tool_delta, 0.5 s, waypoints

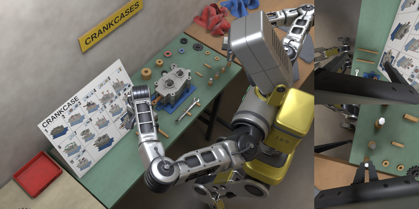R 361 1229 1105, 0 100 0, -98 0 19, 12. L -58 1089 634, 0 100 0, -75 0 66, 110. Base. Camera 1282, 0 83 56, 100 0 0

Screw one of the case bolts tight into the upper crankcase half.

R502502466500500492494 L499500500500500500500 B500500500
